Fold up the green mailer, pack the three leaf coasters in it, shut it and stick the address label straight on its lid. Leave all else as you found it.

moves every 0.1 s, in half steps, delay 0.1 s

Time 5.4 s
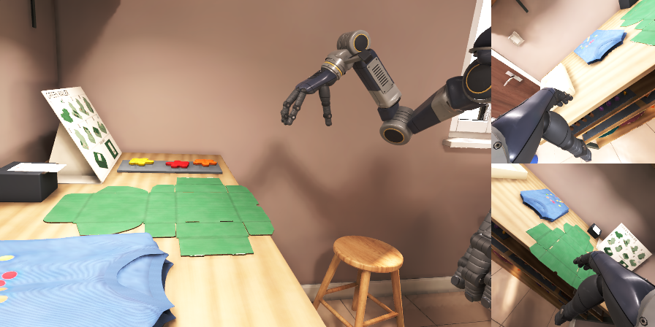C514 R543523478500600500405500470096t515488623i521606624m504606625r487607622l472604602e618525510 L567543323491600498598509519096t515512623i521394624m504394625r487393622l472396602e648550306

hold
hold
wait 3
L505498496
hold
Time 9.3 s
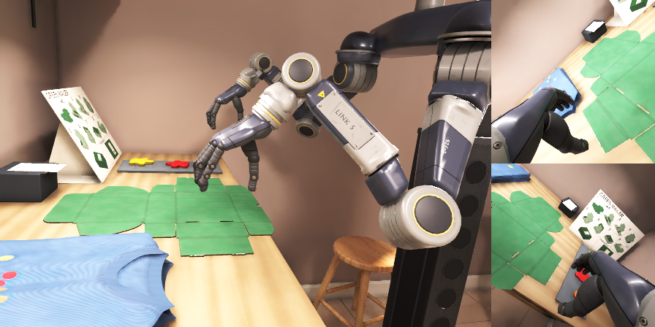C514 R486540536504600501403504475072t515503624i521590626m504591625r488591622l472595607e563534573 L493549407499600500600501510072t515497624i521410626m504409625r488409622l472405607e571548376

R480568425500494497500t500502500i500501500m500499500r500497500 L477528536500498490500t500497500i500501500m500501500
R465564431501496494500t500514499i500493500m500494500l500497501 L476528532501498492500t501484499i500508500m500506500l500503501
R441558446t499495500i500500499m500497500 L473532514501498494500t500505500i500499500m500503500
R421550463500500497500i500499500 L469536498502498496500t500505500
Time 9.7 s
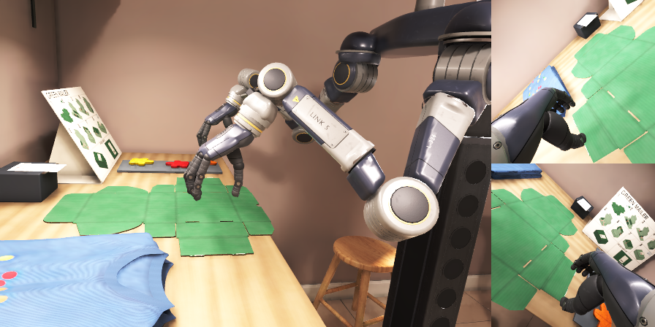C514 R477556519508600502405508471056t515515624i521585626m504587625r488587622l473589609e554539565 L487557415507600500599493511055t516484625i521416626m504413625r488413622l473411609e564547380

R412542477500502497500t500492500e435480478 L466536490502496496500i500498500
R412534487502504499500e438474479 L470532490502496496500
R445518495 L484518495
R483502500
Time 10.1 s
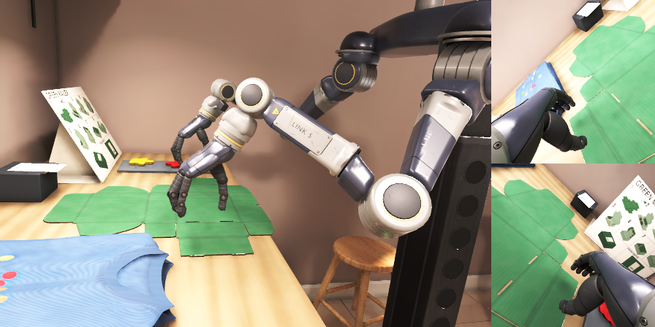C514 R460564515511599503405511473065t515507624i521587626m504587625r488587622l473589609e542535561 L481564413511599502599489513064t515492625i521413626m504413625r488413622l473411609e562546381

L504498499498500501500
hold
hold
hold
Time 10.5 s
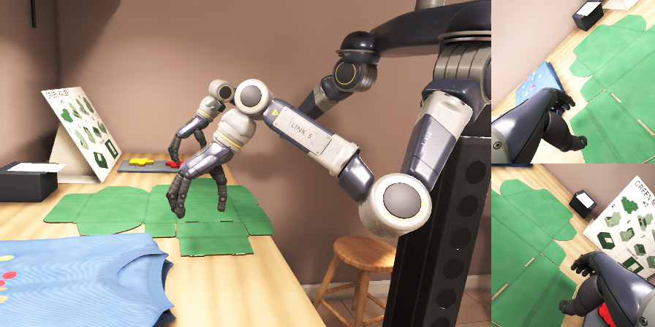C514 R460564516510599503404510473065t515507624i521587626m504587625r488587622l473589609e543535561 L481564413510599501599490513064t515492625i521413626m504413625r488413622l473411609e562546381

L500500500
hold
L502498499
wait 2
R492518499500504497500 L494510502485500496500
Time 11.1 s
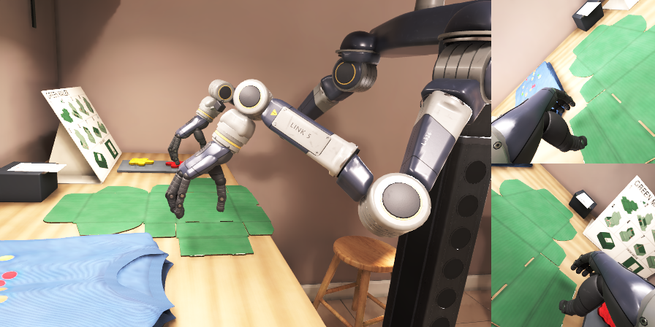C514 R460564516510599503404510473065t515507624i521587626m504587625r488587622l473589609e543535561 L481564413510599501599490513064t515492625i521413626m504413625r488413622l473411609e562546381

R480538497502506496500 L487522507470500492500
R478544494500506497500 L484526509465500493500
R480540497500506497500 L486526508465500493500e461474514
R485534496502506499500 L487526507465500493500
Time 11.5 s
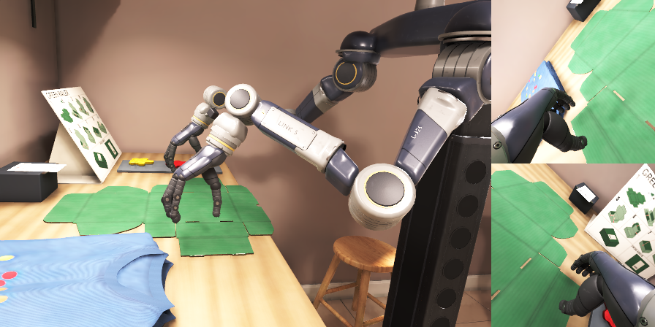C514 R455572515513599503404513477065t515507624i521587626m504587625r488587622l473589609e540537558 L478569414516597480598488516064t515492625i521413626m504413625r488413622l473411609e554541384

R488530497502506499500 L486526505464500491500
R493526497 L487528507464502491500
R499520498 L487528507468502493500
R502516499 L491530504476500495500
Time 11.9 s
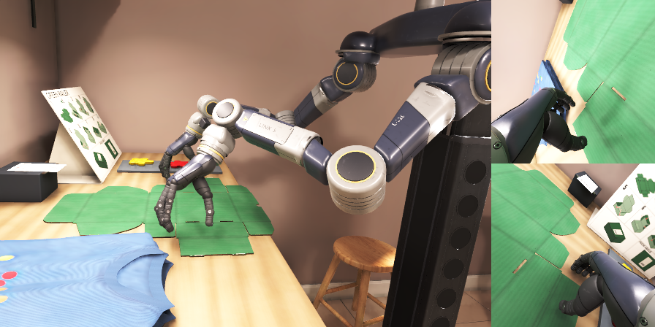C514 R453579515514599503403514480064t515507624i521586626m504587625r488587622l473589609e539538555 L475575414521586455597486519064t515492625i521413626m504413625r488413622l473411609e546536391

R504518499 L496532501485500496500
R504524499i500502500 L500532500
R504530499 L502532499i501499500
R504530499 L505532496500500497500
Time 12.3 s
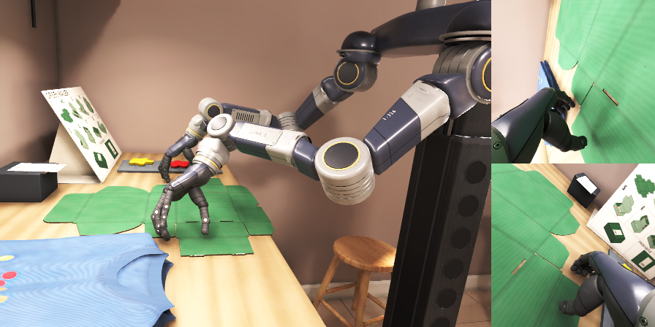C514 R452579515511599502403511480063t515507624i521585625m504585625r488587622l473589609e540539555 L473579415521581446597488520063t515492625i518416625m504413625r488413622l473411609e545536395

Ri500503500m500502501 Li504496500
Ri500504500 Li505496501
Rm500503501 Li506495501
R507526500 L506524495i507495501
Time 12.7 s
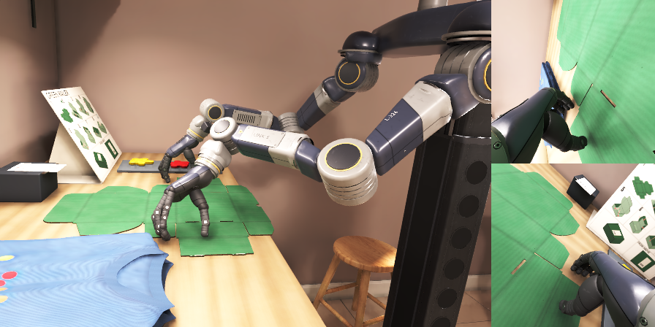C514 R452579515509600502403510480063t515507624i521584625m504585625r488587622l473589609e540539555 L473579415519581445598490520063t515492625i517416624m504413625r488413622l473411609e545536395

R511516502i500505500e496494505 L509516496i507494501
R518504502m500503501 L516506495i508494501
R536500499 L531502495i506495501
R555498495500502493500i500500501m500498501 L544500493i507497501
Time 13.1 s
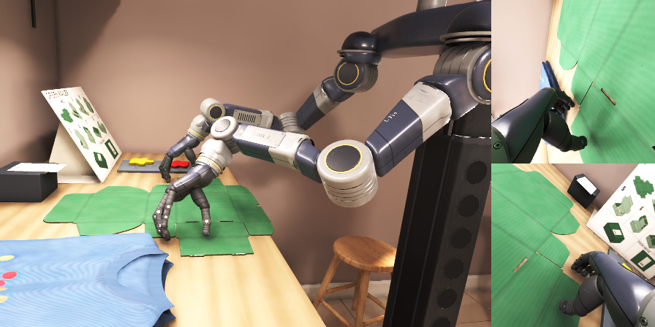C514 R455579515511599503403511480068t515507624i521589625m504591625r488587622l473589609e542540557 L475578415520581445597489520065t515492625i520411625m504413625r488413622l473411609e547538393

R569498487501504494500i500498500m500496501 L557502486503502493500i505502501
R570500481502504496500i500497500m500496501 L562502480i504507501e535520467
R568500478500504497500m500496500 L561506475501504494500i501509500e537518466
R567500476500504497500i500498500m500497500 L557506473501504494500i501510500
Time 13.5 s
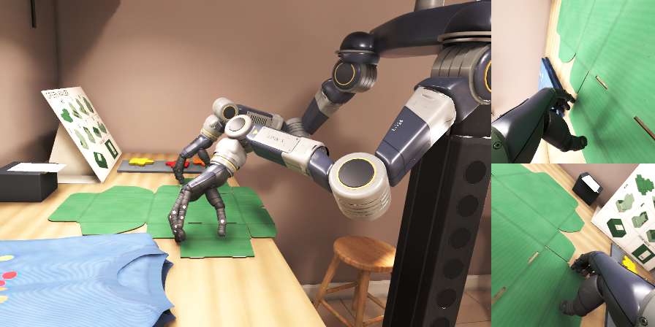C514 R468578512513599502402513483066t515507624i521587625m504588626r488587622l473589609e552546557 L485577412520581445598489518068t515492625i525406626m504413625r488413622l473411609e554542386

R562500477e534518495 L554506473501502494500i500509500
R558500478500502497500e529516496 L551506475501502494500i500508500
R551500482500504497500e527514493 L546506479502504496500
R539502486 L539504482i499504500
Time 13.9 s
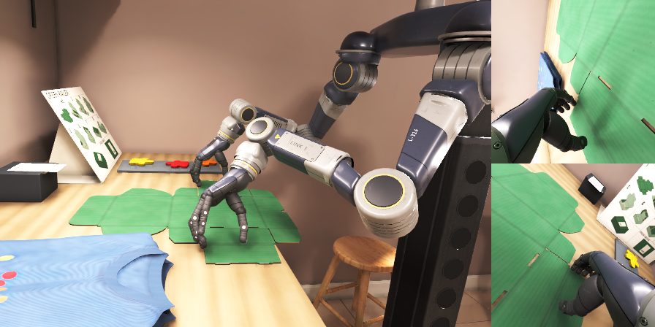C514 R480578508513599502402513485064t515507624i521586625m504586626r488587622l473589609e558549556 L494577407519581445598488516064t515492625i524414625m504413625r488413622l473411609e561546382

R521502492i500501500 L523504488
R508500497 L511504495i499501501
Li499500501
Li498499501
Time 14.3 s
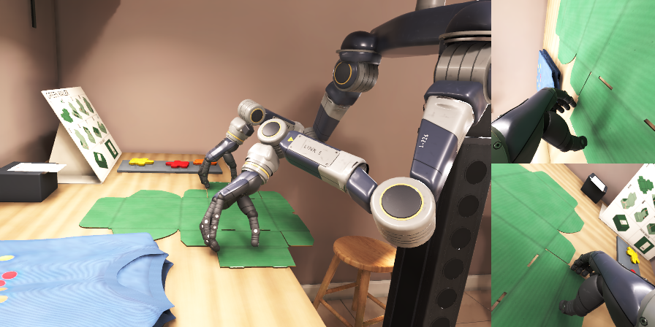C514 R485578506514599502402514486064t515507624i521587625m504586626r488587622l473589609e561551554 L499578405518581445598487514062t515493625i523417625m504413625r488413622l473411609e566547379

R500496500m501500500 L505498496500500497500t500505500i499494500m500496500r500496500l500496499
R492474503498494504500 L507470503503506498500t500512500i499484500m500488500r500488500l499490496
R481452508495486506500m500501499 L508444511507512500500i499482499
R476462515493476510500 L519456523511520502500i500491499
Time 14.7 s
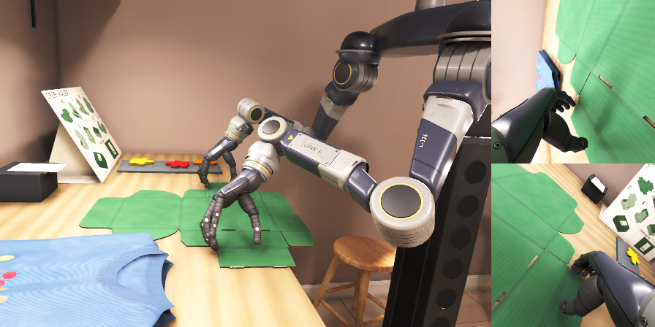C514 R484576506513599502402513484064t515507624i521587625m505586626r488587622l473589609e561550555 L499575405518582445598486512074t515498625i521410626m504408626r488408622l472407608e566547379

R473486517491470514500m499501500 L529482533514528502500l500498499
R472496520489468515500 L531496537515532504500i500502500
R472500520491468514500 L531500537515534504500i500501500e544514486
R471500521491468514500 L531500537517534503500e544514486
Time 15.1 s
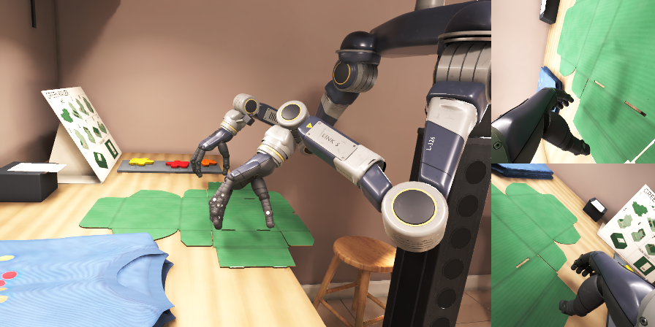C514 R477571510503600496408501460065t515507624i521587625m504587625r488587622l473589609e562547560 L505570413504588452599489487088t515505625i521401625m504401625r488401622l472401605e573549376

R470500520489468515500 L531500537517532503500e547514490
R471502518489468515500 L530500535517532503500e550512491
R472502520489468515500 L532500534517532503500e550510491
R472500520489468515500 L533500535517532503500e549508489
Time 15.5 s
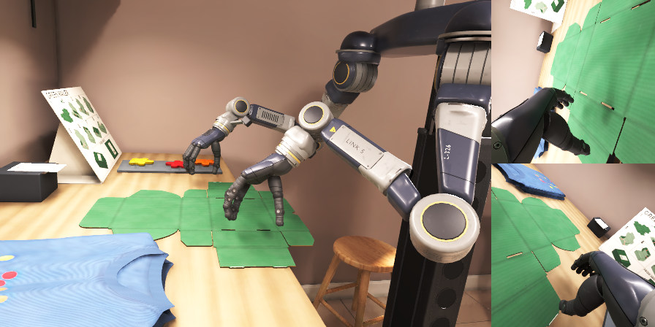C514 R469572514494599487422487439065t515507624i521587625m504587625r488587622l473589609e562545562 L511570422491593464592494462088t515505625i521402625m504401625r488401622l472401605e584552374

R471500521491468514500 L531500537517532503500e545504487
R471502518491468514500 L530500535517532503500e541498482
R471502518491468514500 L529502533517534503500
R471502518491468514500 L529502533517534503500
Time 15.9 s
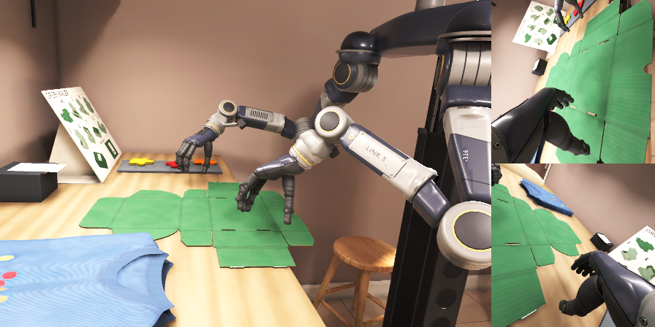C514 R463572518488597479438476425065t515507624i521587625m504587625r488587622l473589609e557543563 L516570430483596477581501442088t515505625i521402625m504401625r488401622l472401605e592552371

R473500517491470514500 L529500533517532503500
R485500511494482509500 L530500535517532503500
R498498504498494504500 L532502534517532503500
R503498500 L532502534517532503500
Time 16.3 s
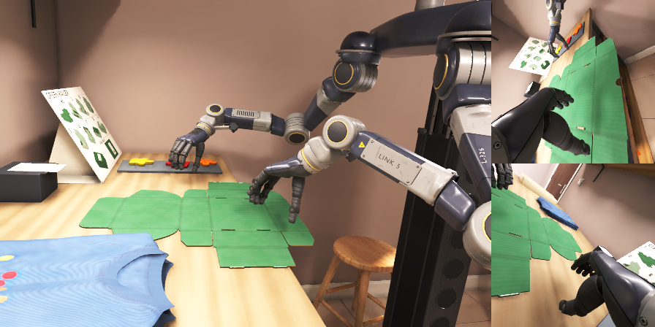C514 R457572521485594469457466416065t515507624i521587625m504587625r488587622l473589609e549539562 L522570438477597494564511424088t515505625i521402625m504401625r488401622l472401605e598549365

L527500530515530504500
L516500518510518503500
hold
hold
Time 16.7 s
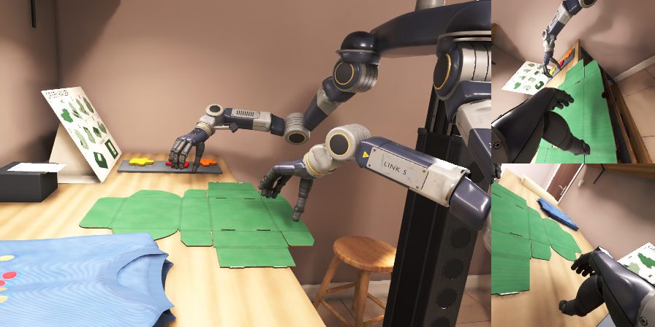C514 R457572522485594469458466416065t515507624i521587625m504587625r488587622l473589609e549539562 L527570445475596510547521414088t515505625i521402625m504401625r488401622l472401605e600544360

hold
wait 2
R503498498
L504500499500502500500
R503498498
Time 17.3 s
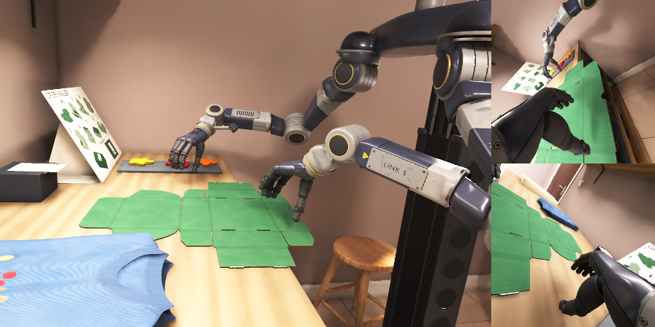C514 R457572521485594469458466416065t515507624i521587625m504587625r488587622l473589609e549539562 L527571445475596510547521414088t515505625i521402625m504401625r488401622l472401605e600544360

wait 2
R503498500
Rt505503501i500503500
Rt530519499i501516498m500511501r500504500l500501500
Rt551543487i503535489m500528500r499516499l497506498
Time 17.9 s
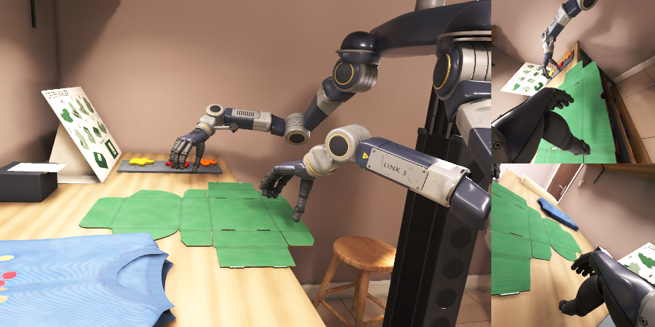C514 R457572521485594469458466416065t516507625i521587625m504587625r488587622l473589609e550540562 L528571445475596510546521414088t515505625i521402625m504401625r488401622l472401605e600544360

Rt549565468i505545478m501549490r497535493l492519490
Rt518572455i504534480m501548481r495549479l490527482
Rt488558460m501535479r496538478l491526480
Rt485531478i501509492m500516486
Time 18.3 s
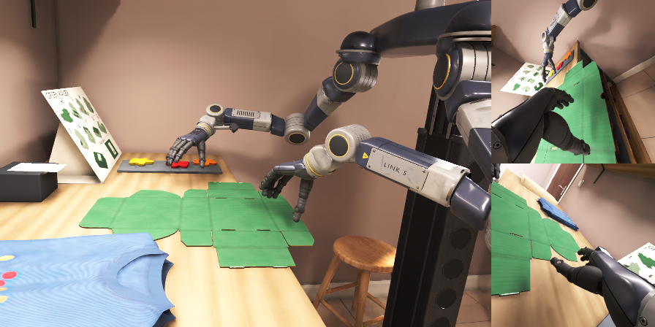C514 R457572521485594469458466416048t575571596i525634607m504636617r485624614l466605602e550540562 L528571445475596510546521414088t515505625i521402625m504401625r488401622l472401605e600544360

R502498499t492511492i501503496m500504495l497509490
Rt498496507i502494505m500474517r500492507l498504495
Rt492488515i502482515m500421515r503445522l502478513
Rt483482518i502476517m501395475r507403498l511436511
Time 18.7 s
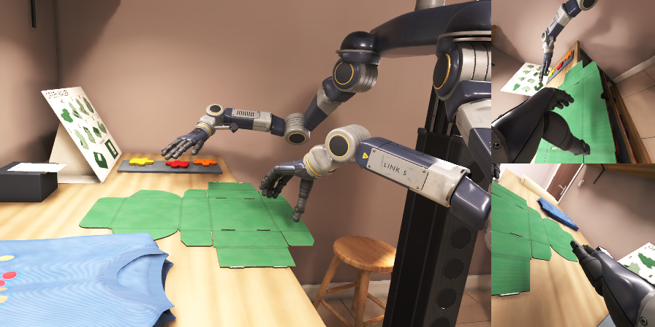C514 R457572521485594469458466416026t560601576i527639602m504645612r483641601l461620589e549540562 L528571445475596510546521414088t515505625i521402625m504401625r488401622l472401605e600544360

Rt475482512i502482512m501423440r507410455l517419478
Rt482489505r510453442l512445451
Rt490494500i500492504r503491465l507482457
Rt498497500m500501493r499500490l502501481
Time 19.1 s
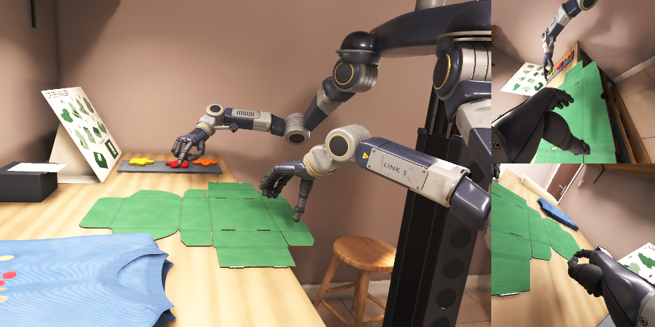C514 R457572521485594469458466416000t534581594i530615619m505540568r491537567l477536564e550540562 L528571445475596510546521414088t515505625i521402625m504401625r488401622l472401605e600544360

Rt499498500r499501494l501501495
Ri495515492
Ri496516492
Ri497515492
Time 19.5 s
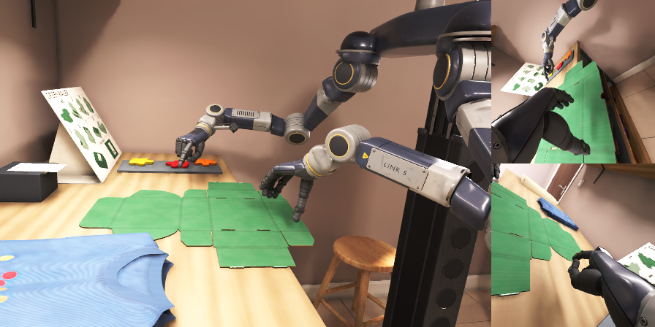C514 R457572521485594469458466416000t533579594i528614620m505540564r490538560l478537555e549540562 L528571445475596510546521414088t515505625i521402625m504401625r488401622l472401605e600544360

Ri500511492
Ri501508493
Ri501506495
Ri501506495
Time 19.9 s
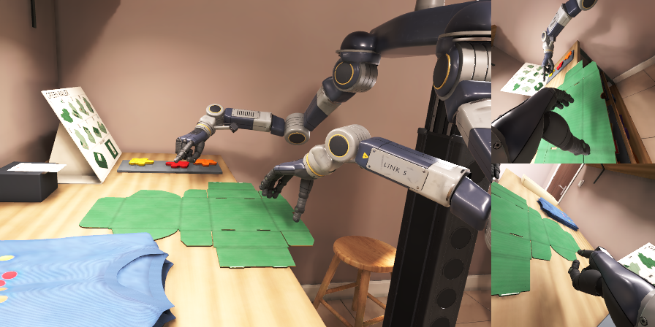C514 R457572521485594469458466416000t533578594i525631610m505540564r490538559l478537554e549540562 L528571445475596510546521414088t515505625i521402625m504401625r488401622l472401605e600544360

Ri500506495
Ri500505494
Ri500505494
Ri501505494
Ri501505494
Ri501505494
R497514500498498501500i501505494 L499512506
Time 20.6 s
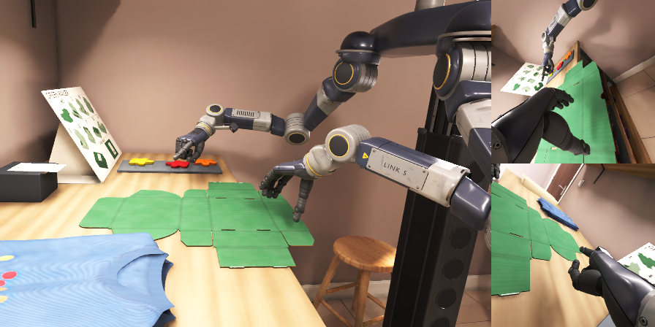C514 R457572521485594469458466416000t533578594i526639603m505540564r490538559l478537554e549540562 L528571445475596510546521414088t515505625i521402625m504401625r488401622l472401605e600544360

R488540501492492503500i501505494 L497532517
R482554498489490505500i500505494 L496540518500498500500
R483554493491492504500i500505494 L498534511
R487546485495494504500i500504495 L502528503
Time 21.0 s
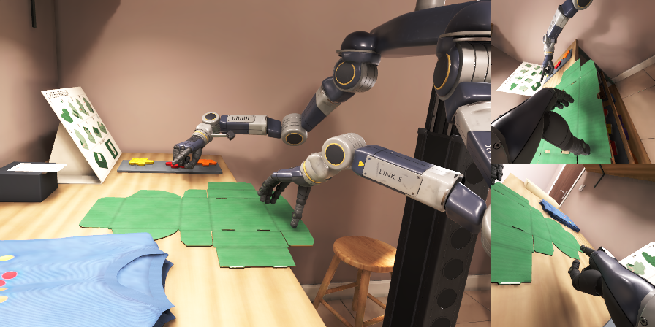C514 R454581521484592463463460416000t533578594i527643598m505540564r490538559l478537554e544540557 L527577448475596509547520414089t515505625i521402625m504401625r488401622l472401605e600547362

R486536478497494502500 L503528500t500499500
R487524468i500500499 L502520499
R485510459501498502500e479494485 L502510499
R486500453501498502500i500501499 Lt501499500
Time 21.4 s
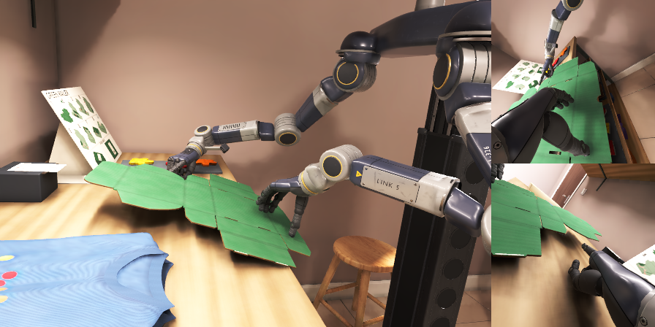C514 R451588516485590460467457416000t533579594i527645595m505540564r490538559l478537554e539540553 L527582449475596509547520414089t514505624i521402625m504401625r488401622l472401605e601547363

R485500452500496500500i501503496 Lt502499500
R485500449
R484500450501498502500i500501499
R489500461501498502500i500501499 L500486497
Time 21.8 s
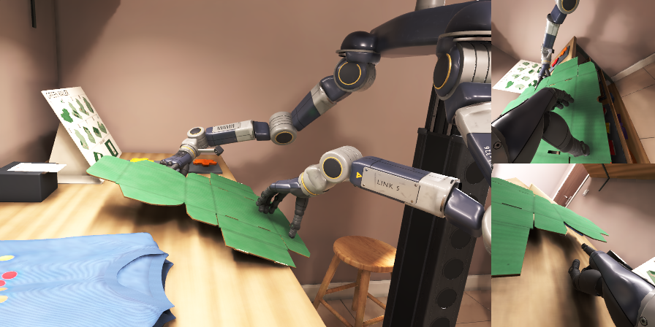C514 R447588504486590460469457415000t533579593i527645595m505540564r490538559l478537554e533538548 L527582448475596509547520414089t515505624i521402625m504401625r488401622l472401605e601547363

R496500481 L497464492497502502500
L492458481488504504500
Ri500502496 L489470468476508505500t499500500
R503500500500500500500i500504494 L486482461470510507500
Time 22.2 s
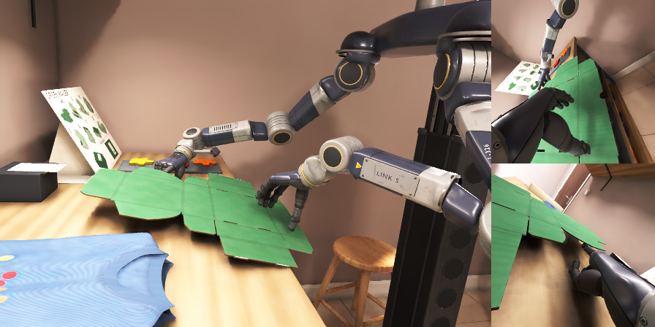C514 R446588501486591460470458415000t533579593i527646595m505540564r490538559l478537554e532538547 L525576445474596503545515412088t516504624i521402625m504401625r488401622l472401605e596544360

Ri500504494 L482488459470510510500
Ri501504494 L474494464472510516500
Ri501504493 L462502475478510524500
Ri501504493 L457514484484510526500
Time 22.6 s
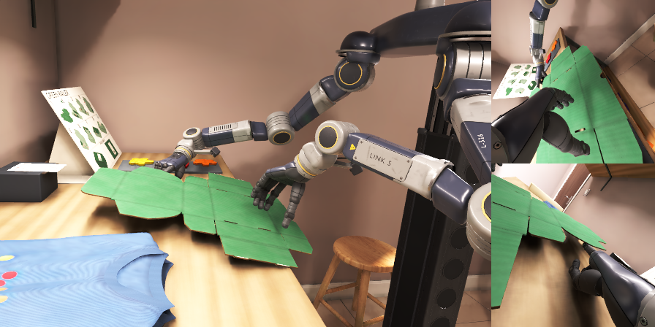C514 R446588501486591460470458415000t533579593i527648590m505540564r490538559l478537554e532538547 L519574436464592485537499407088t515505624i521402625m504401625r488401622l472401605e589540357

L460524489489510525500
L473528493492506520500
Ri500502497 L485530496495502514500
Ri500501499 L494530495
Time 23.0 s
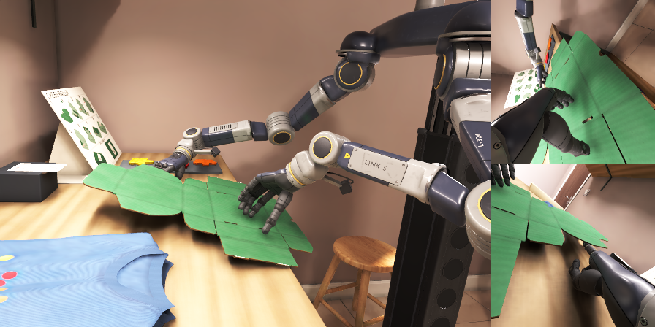C514 R446588501486591460469458415001t532580593i528650588m505540564r490538559l478537554e532538547 L511578434447583481531499405088t515505624i520401625m504401625r488401622l472401605e591541358

Ri500499501 L496524495
Ri500497505
Ri500494508 Li503502501
Ri500491510 L499514496493498497500i504502501
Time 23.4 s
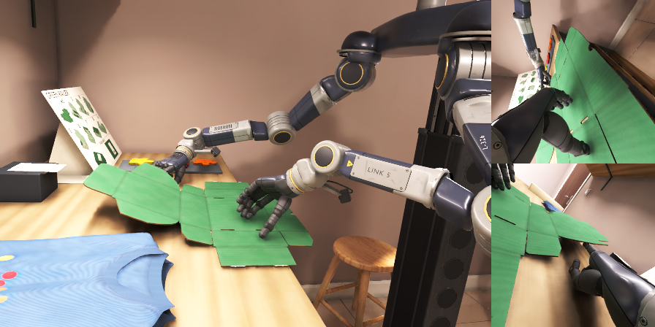C514 R446588501486591460469458415000t533580593i527647593m505540564r490538559l478537554e532538546 L510579434445582483531501405089t515505624i518400625m504401625r488401622l472401605e592541358

Li504503501
Ri502496504
Ri503502497 Li505503501
Ri504508491 Li505503501
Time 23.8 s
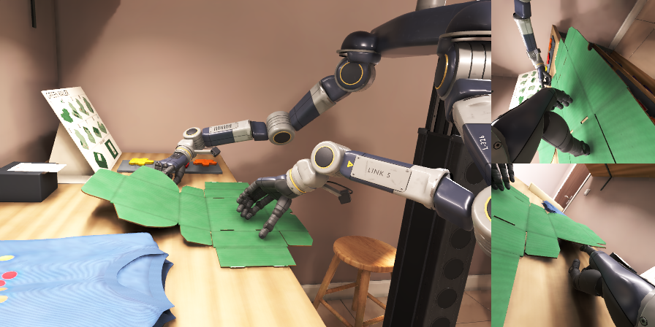C514 R446588501486591460469458415000t533579593i526638603m505540564r490538559l478537554e532538546 L510579435445582483531501405089t515505624i518400625m504401625r488401622l472401605e593541358

R499500498i503511487 Li506504501
Ri501511486
Ri499509488 Li506504501
Ri497505493 Li507504502
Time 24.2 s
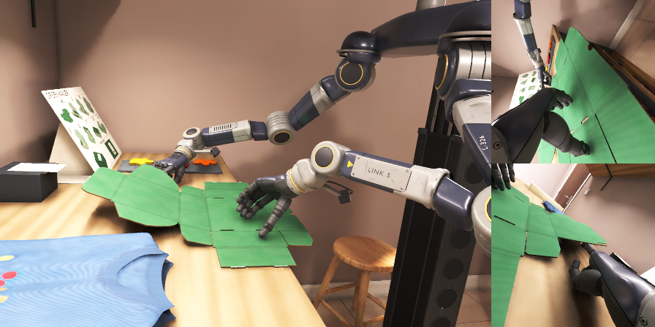C514 R446588501486591460469458415000t533580593i529647592m505540564r490538559l478537554e532538546 L510579435445581483531501405089t515505624i518401625m504401625r488401622l472401605e592541358

Ri496499501
Ri496496506 Li508505501
R500500500i498494508 Li508505501
Ri501492509
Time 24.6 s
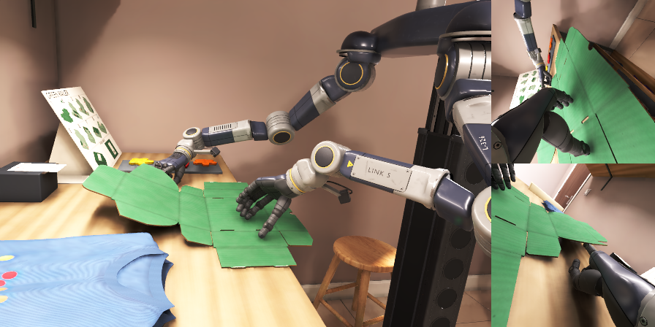C514 R446588501486591460469458415000t533580593i524646594m505540564r490538559l478537554e532538546 L510579434444581483531501405089t515505624i520401625m504401625r488401622l472401605e593541358

Ri505496504
Ri509500499 Li507506501
Ri510504494
Ri509506491
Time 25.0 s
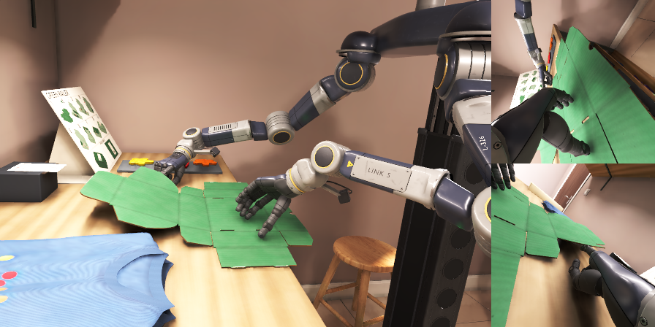C514 R445588501486591460469458415000t533580593i529640600m505540564r490538559l478537554e532538546 L510579434444581483531501405089t515505624i520401625m504401625r488401622l472401605e593542358

Ri504508489 Li507506501
Ri498508490
Rt500498502i491504497 Li508506502
Ri487499503
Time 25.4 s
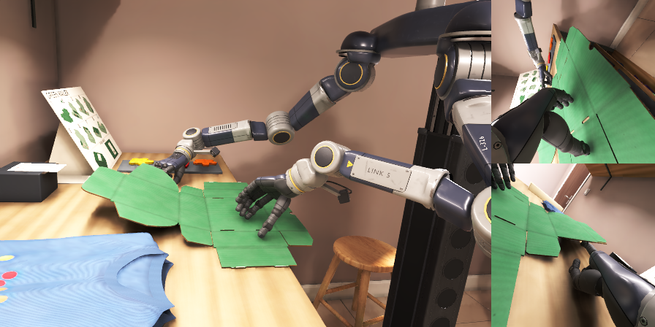C514 R446589501486591460469458415000t533580592i531647591m505540564r490538559l478537554e532538546 L510579435444581483531501405088t515505624i521401625m504401625r488401622l472401605e593542358

Ri487495507
Ri491492509
Ri500496504
Ri512505495 Li507507501
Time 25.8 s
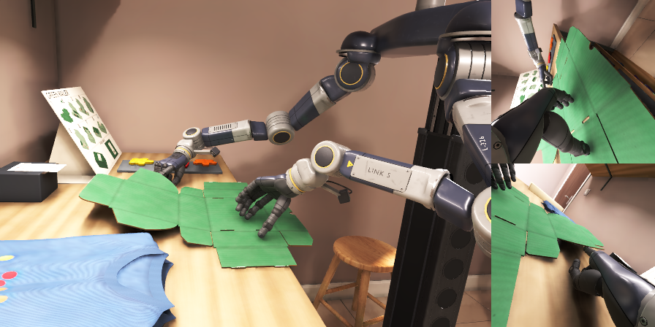C514 R446588501486591460469458415000t533580592i517641600m505540564r490538559l478537554e532538546 L510579434444581483532501405088t515505624i521401626m504401625r488401622l472401605e593542358

Ri513505495
Ri513504495
Ri513503494 L504518495
Ri511503494
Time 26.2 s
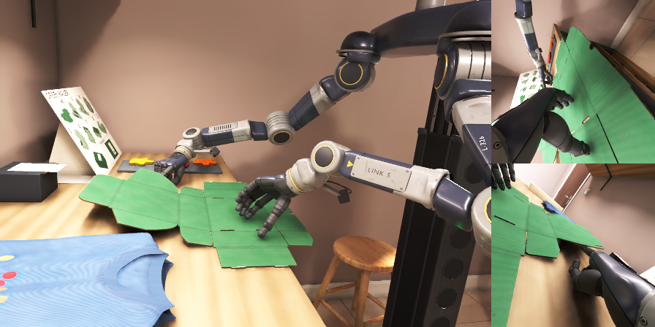C514 R445588501486591460469458415000t533580592i528642599m505540564r490538559l478537554e532538546 L510579435444581483532501405088t515505624i521401625m504401625r488401622l472401605e593542358

Ri505504494
Ri496505494
Ri488504495
R500500493503498500500i488503496
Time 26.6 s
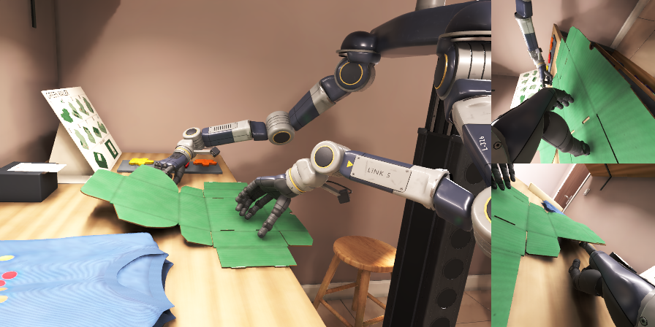C514 R446588501486591460469458415000t533580592i532644595m505540564r490538559l478537554e532538546 L510579435444581483532501405088t515505624i521401625m504401625r488401622l472401605e593542358

R490500470515490497500i488500499
R486496451523482494500i492498502
R497468455519480496500i499496505
R516436474512478499500i510495507e483470515
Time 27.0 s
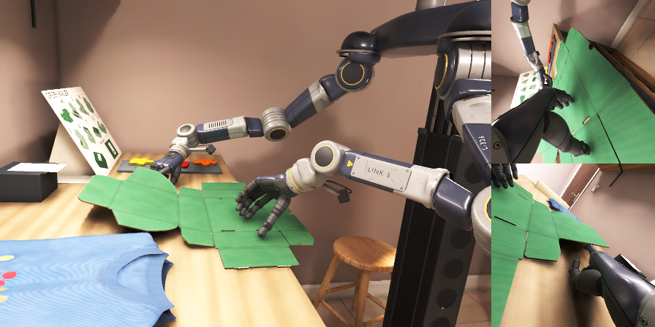C514 R444588496491594468474467409000t533579593i517644595m505540564r490538559l478537554e526533543 L510579435444581482532501405088t515505624i521403625m504401625r488401622l472401605e593542358

R533418494506472501500i512495507
R544416506503466500500i512499503
R551426510504462499500i513505494 Li508505501
R559444509507462500500i513507491 Li508504501
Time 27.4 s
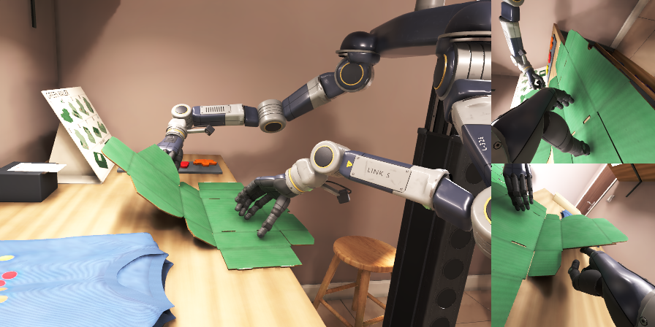C514 R450573494498596473492472404000t533578594i524636605m505540564r490538559l478537554e524527547 L509579434444581482532501405087t515505624i521403626m504401625r488401622l472401605e593542358

R562470507508462501500i512504494
R562496504508462501500i507504494e504494512
R560530504511470502500i500505494e511506512 Li508504501
R557554503517480503500i493506494
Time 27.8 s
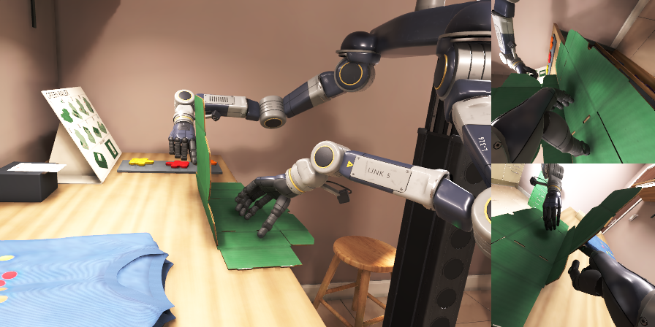C514 R464567496504598480522479405000t533578594i533641600m505540564r490538559l478537554e526526552 L509579434444581482532501405088t515505624i521402625m504401625r488401622l472401605e593542358

R560552504524490505500i488505493 Li508504501
R552536504522496506500i488505493
R513526498505498504500i494504493 Li508503501
R469518498490498497500i504503496
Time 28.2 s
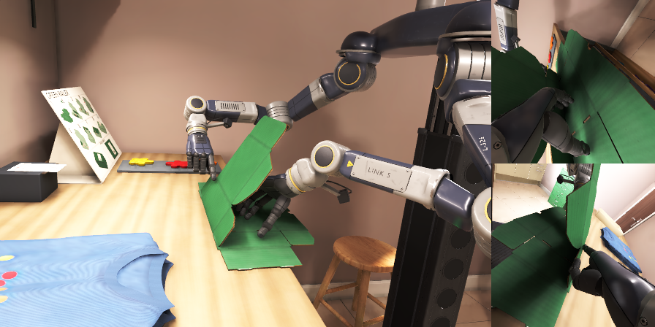C514 R475576498502600493529492405000t533580590i519646594m505540564r490538559l478537554e532530555 L510579434444581482532501405088t515505624i521402626m504401625r488401622l472401605e593542358

R449520508484500495500i508500500
R453520517485502496500i507500501
R476512515492500499500
Ri501500499 Li508503501
